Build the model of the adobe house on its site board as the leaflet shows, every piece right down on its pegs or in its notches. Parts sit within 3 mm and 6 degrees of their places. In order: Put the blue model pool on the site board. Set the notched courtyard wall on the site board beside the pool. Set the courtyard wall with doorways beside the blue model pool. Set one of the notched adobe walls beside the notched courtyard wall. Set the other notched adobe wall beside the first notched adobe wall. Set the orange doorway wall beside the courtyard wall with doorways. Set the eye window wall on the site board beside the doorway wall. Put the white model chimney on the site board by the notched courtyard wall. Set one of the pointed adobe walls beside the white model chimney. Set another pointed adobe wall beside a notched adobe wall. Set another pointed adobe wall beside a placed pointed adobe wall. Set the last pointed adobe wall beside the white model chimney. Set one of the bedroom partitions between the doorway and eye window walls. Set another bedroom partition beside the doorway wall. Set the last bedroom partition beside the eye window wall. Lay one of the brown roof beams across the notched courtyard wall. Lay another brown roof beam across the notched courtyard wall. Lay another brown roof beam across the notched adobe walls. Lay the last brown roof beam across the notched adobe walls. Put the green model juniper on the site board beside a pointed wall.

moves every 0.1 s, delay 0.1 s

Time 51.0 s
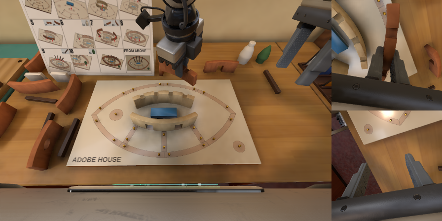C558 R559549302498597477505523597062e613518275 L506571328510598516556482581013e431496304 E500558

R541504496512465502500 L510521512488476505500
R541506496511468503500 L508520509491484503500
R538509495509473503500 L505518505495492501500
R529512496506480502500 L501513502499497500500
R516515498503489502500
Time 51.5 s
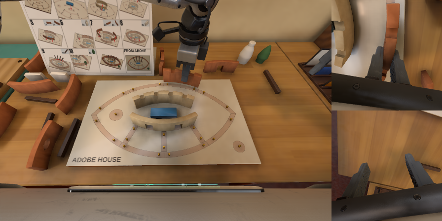C558 R579552300502600497452504588062e623523251 L510581333500600500528500596013e445506308 E500558

R506513499501495501500 L500501500
R502506500
hold
hold
hold
L500502500
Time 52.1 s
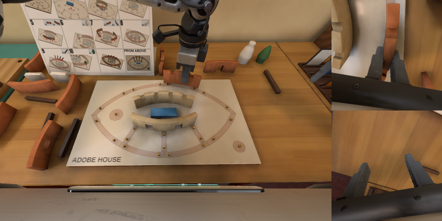C558 R584557299500600500443500582062e624526244 L510582333500600500528500596013e446507309 E500558

L500504500500499501500
L500504500
L500504500500500500500
L500505501
L500506501
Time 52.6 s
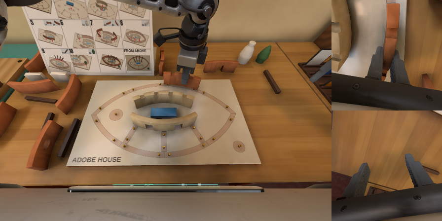C558 R584557300500600500443500582062e624525244 L510584333499600500527500596013e446508309 E500558

L499506500
L499504500
L499502500
hold
hold
L500500500
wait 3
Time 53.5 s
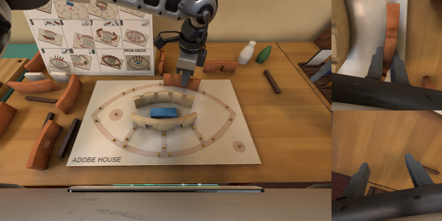C558 R584557300500600500443500582062e624525244 L510586333499600500527500596013e446509309 E500558

L500500500500500500514
L500500500500500500511
hold
L500500500
L500496500
L500486500
R496501502501499500463 L499472500500501500500
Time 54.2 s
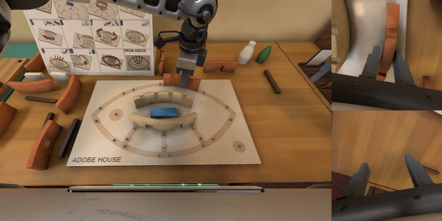C558 R584557300500600500443500582062e624525244 L510586333499600500527500596024e446509309 E500558

R488503507501498499500 L497455500500502500500
R478505515501496498500 L491447497500508500526
R465508524502493496500 L480452493500519500500
R456510529504490495500 L469464491499529500500
R452511532505487495500 L461478489499534500500
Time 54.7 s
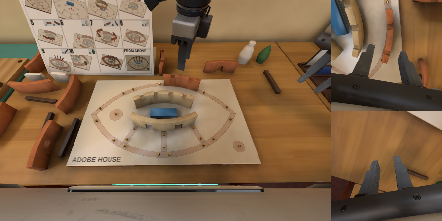C557 R574559306503600502438501578025e621524256 L506563332499600501541500591050e439498306 E500558

R452512533506486495500e474493553 L458488487500536500500
R452511533507485495500e469493550 L458494487500537500500
R452510533508484494500 L460497487500538501500
R452511533509483495500 L461498487500539501500
R452511533509483495500 L462498488499539500500
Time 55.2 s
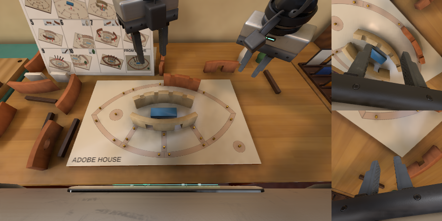C558 R550565322511598513421501561025e606521285 L486556326500600501587499550050e415497301 E500558

R451510534509483496500 L463498489499540500500
R451510534509483497500 L464498489500540500500
R451511534510483497500 L464498488500540501500
R450511534510484497500 L464498488500540501500e470509480
R450510534509485498500 L465498489499540500500e471509478
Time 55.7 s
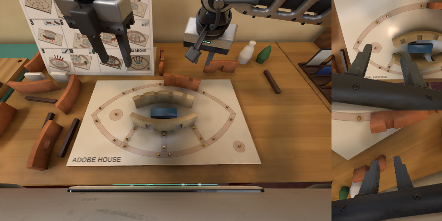C558 R520571343511593535405500530025e583523303 L463554318500600501595500469050e395503293 E500558

R452509533508487499500 L464498489499540500500
R457509530506489500500 L464498489500540501500
R464508525505492500500 L463497488500540501500
R474505518504495500500 L463497488500540500500
R484503511502497500500 L462498488500539500500
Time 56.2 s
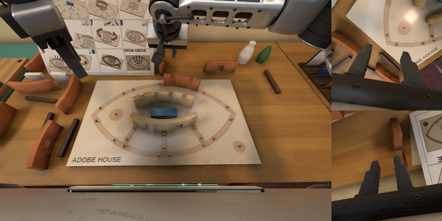C558 R495577359504588548400500508025e562526311 L442553312500600500547500412050e379510279 E500558

R494501506 L460497487500539501500
L459497487499538501500
L457498486499537500500
L456500486500534500500
L457503487500530501500
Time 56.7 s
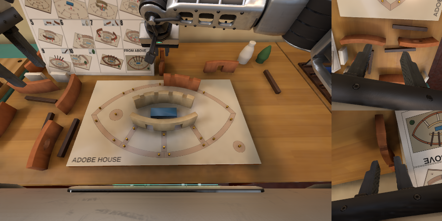C558 R491578362503587550400500505025e557526311 L420551305501600500475500403050e368519260 E500558

L465507489500523501500
L479512493500513501500
L490513497500506501500
L497508500
hold
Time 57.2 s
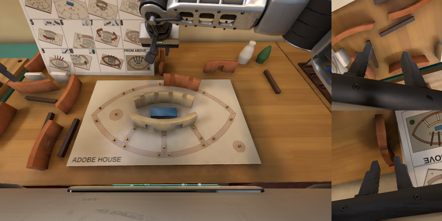C558 R491577362503587550400500505025e557526311 L404556300500600500443500418050e364525245 E500558

hold
R501507503
R501515506
R501522508 L500500500
R500525507
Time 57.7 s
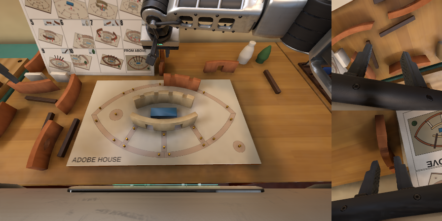C558 R491581363503587550400500505025e557528311 L404557300500600500443500418050e364525245 E500558

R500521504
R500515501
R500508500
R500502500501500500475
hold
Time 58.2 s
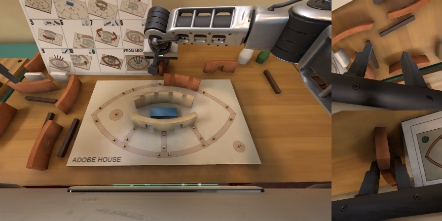C558 R491590365503587550400500505025e556533311 L404557300500600500443500418050e364525245 E500558

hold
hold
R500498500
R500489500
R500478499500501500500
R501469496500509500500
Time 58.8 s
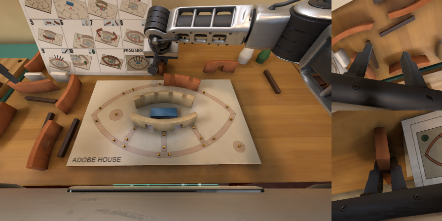C558 R491588365503586550400500505014e556532311 L404557300500600500443500418050e364525245 E500558

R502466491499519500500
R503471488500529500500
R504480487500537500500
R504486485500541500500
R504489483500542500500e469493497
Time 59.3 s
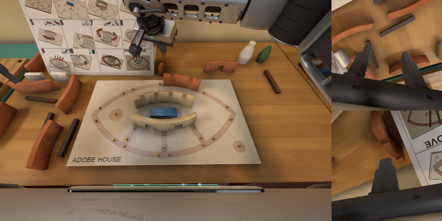C558 R493574361520586546408500539000e548524312 L404557300500600500443500418050e364525245 E500558

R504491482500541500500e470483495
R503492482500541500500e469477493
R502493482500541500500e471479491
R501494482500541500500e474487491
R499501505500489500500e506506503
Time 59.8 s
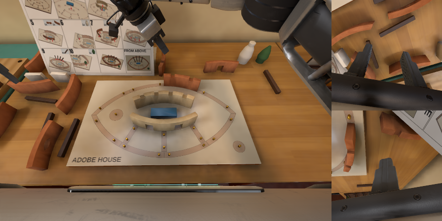C558 R495568351548587514471500596000e531515308 L404557300500600500443500418050e364525245 E500558

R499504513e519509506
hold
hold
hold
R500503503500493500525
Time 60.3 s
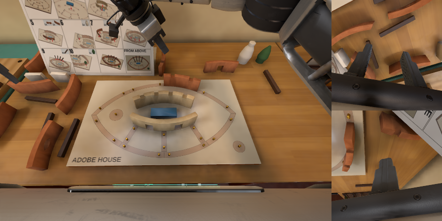C558 R494568352546587519462500593000e533516309 L404557300500600500443500418050e364525245 E500558

R499506506500485500500
R498508509500475500500
R497510511500466500500
R497510512500462500500
R497510511500461500500
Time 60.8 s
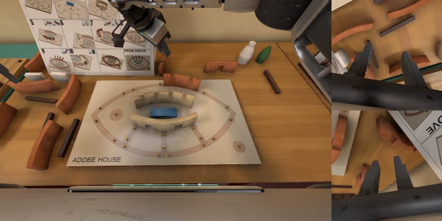C558 R493572355537587534431500573025e540516310 L404557300500600500443500418050e364525245 E500558

R496509509500465501500
R496508508500470501500
R497507506500477500500
R498506504500485500500
R499504503500493500500
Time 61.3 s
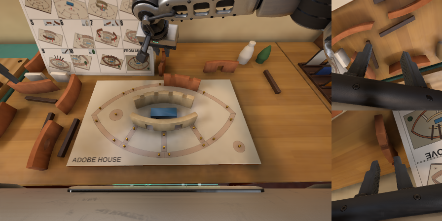C558 R492577360510586549402500519025e554517311 L404557300500600500443500418050e364525245 E500558

hold
hold
hold
R501506503
R502514506
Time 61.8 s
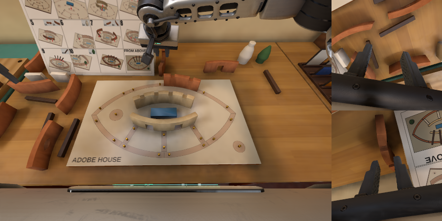C558 R491578361506586550401500513025e555517311 L404557300500600500443500418050e364525245 E500558

R502521508
R501524507
R501522504
R501516501
R500507500
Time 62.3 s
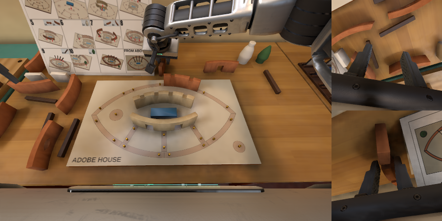C558 R492589364507587550401500513025e554523311 L404557300500600500443500418050e364525245 E500558

R500502500500500500475
hold
hold
hold
R500498500
R500490500
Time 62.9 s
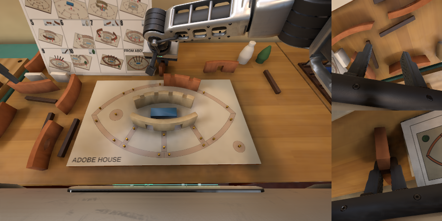C558 R492590365507586550401500513014e554524311 L404557300500600500443500418050e364525245 E500558

R500478499500502500500
R501469496500509500500
R502465492500518500500
R503471488500528500500
R504479486500536500500
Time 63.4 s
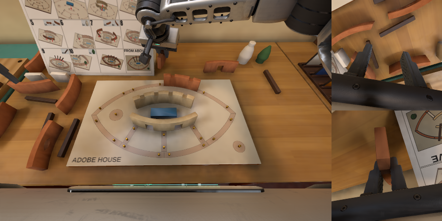C558 R493580363511587549403500523014e552518311 L404557300500600500443500418050e364525245 E500558

R504485485500540500500
R503488484500541500500
R503491483499541500500
R503493482499540500500e473497495
R502494481500540499500e474493493
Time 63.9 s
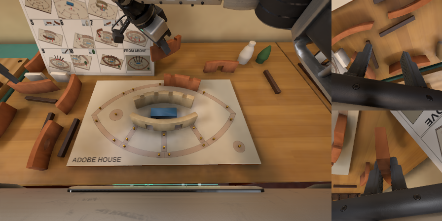C558 R495569354542587525448500586014e537516310 L404557300500600500443500418050e364525245 E500558

R501494482501541499500e477496493
R500495482500541500500e482501495
R499495482500540500500e488501495
R498496482500540500500e492501497
R497496483500541500500e496498498
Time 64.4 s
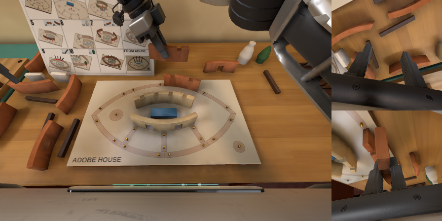C558 R495567344548587488524500597014e526515306 L404557300500600500443500418050e364525245 E500558

R496496484500541500500e502496500
R494495484500541500500e511497503
R493495485500541500500e519497506
R492495486500540500500
R490494487500541500500
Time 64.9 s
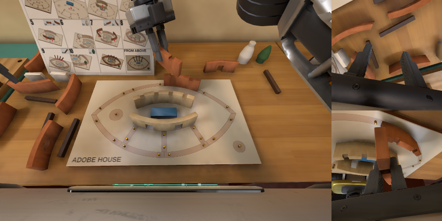C558 R492564335526587457586500551014e529513307 L404557300500600500443500418050e364525245 E500558

R488494489500541500500
R485494493500541500500
R483495497499541500500
R482498502499541500500
R483503505500541500500
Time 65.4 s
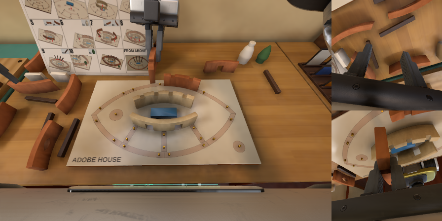C558 R485561330488587451597500476014e546509309 L404557300500600500443500418050e364525245 E500558

R485509505500541500500
R488514505500541501500
R492518506500540500500
R495521506500538500500
R496525504500530500500
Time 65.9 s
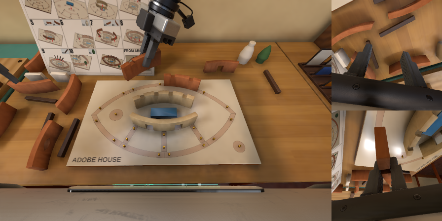C558 R478566332459586471558500418014e560506307 L404557300500600500443500418050e364525245 E500558

R498529503500520500500
R499527502500510500500
R500520500
R500511500
R500503500
